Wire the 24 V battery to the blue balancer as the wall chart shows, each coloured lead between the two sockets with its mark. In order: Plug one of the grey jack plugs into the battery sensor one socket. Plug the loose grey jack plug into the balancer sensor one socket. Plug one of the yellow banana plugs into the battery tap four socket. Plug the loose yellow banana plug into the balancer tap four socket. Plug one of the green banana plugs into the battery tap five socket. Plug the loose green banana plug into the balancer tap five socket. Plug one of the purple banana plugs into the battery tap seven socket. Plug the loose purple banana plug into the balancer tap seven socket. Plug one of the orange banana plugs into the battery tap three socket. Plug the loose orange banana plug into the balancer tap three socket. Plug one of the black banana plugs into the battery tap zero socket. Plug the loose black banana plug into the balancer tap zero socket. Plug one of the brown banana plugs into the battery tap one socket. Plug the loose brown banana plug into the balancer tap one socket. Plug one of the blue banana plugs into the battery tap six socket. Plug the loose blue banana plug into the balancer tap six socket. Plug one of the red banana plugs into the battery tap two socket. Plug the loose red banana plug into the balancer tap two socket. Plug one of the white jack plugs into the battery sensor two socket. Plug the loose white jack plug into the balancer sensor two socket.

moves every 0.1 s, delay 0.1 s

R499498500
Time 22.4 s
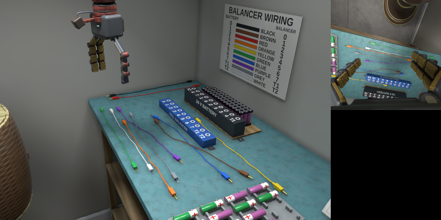C528 R459575445500600500435500576132e371450432

R495497509
R489496522
R481494539
R475492552
R472490560
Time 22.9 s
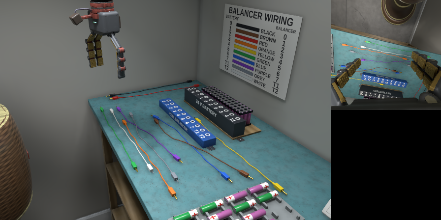C528 R455573456500600500435500576132e369449433

R471490563
R471490563
R471490563
R473490559
R476490554502499500500
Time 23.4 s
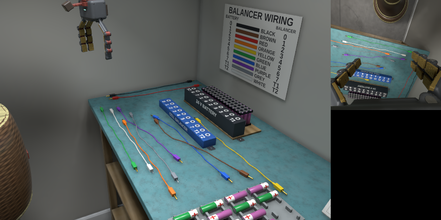C528 R440569488500600499435501576132e363448439

R481492543
R485494531
R491496517
R497497506
hold
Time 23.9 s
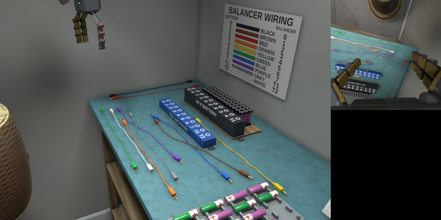C528 R432567506500600499434501575132e362449444

hold
hold
R499499499
hold
R499498498
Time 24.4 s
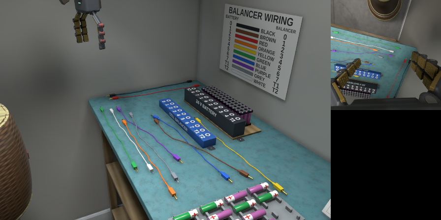C528 R433567506500600500434500575132e362449444

hold
hold
hold
B500500498
B503498488
B509494472
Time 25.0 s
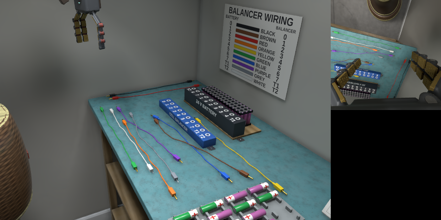C528 R433566506500600500434500575132e362449444

B514490454
B518487441
B519486435
B518487437
R496497498 B515489447
